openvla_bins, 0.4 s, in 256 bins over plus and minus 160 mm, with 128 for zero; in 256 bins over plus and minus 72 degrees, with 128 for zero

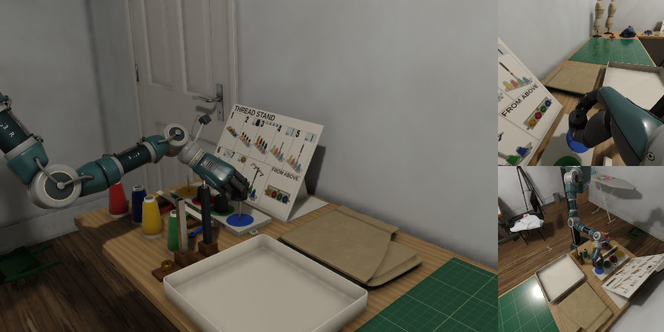R -30 60 1214, 47 59 66, 67 24 -70, 34, tips 15 21 124, 24 69 125, 6 71 125, -10 43 56, -22 41 51. Base. Camera 1384, -2 -94 -35

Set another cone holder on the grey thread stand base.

129 163 142 128 128 128 52 128 128 128 128 128 128 128 128 128 128 128 128 128 128 128 128 128 128
